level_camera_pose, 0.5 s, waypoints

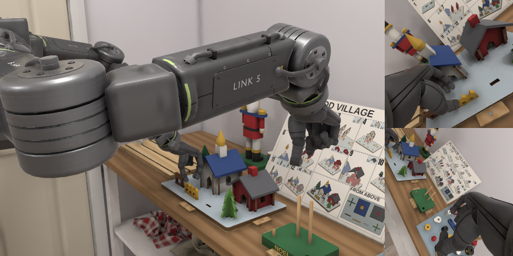R 167 233 616, 0 100 0, 56 0 83, 24, tips 13 14 91, 14 65 91, 5 36 62, -9 34 55, -18 33 50. L -19 448 1093, 4 100 0, -80 3 -60, 20, tips 13 -23 104, 20 -55 105, 6 -55 105, -8 -34 52, -18 -33 48. Base. Camera 1280, -1 27 96, 100 4 0
R542558404500600500556500583024t500500500i500500500m500500500r500500500l500500500 L495612523504600500420503440020t500500500i500500500m500500500r500500500l500500500 B500500500

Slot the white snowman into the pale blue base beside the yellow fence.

R542558404500600500556501583025 L488609526504600500420503440020t500501500m499500500r500500503l501500502
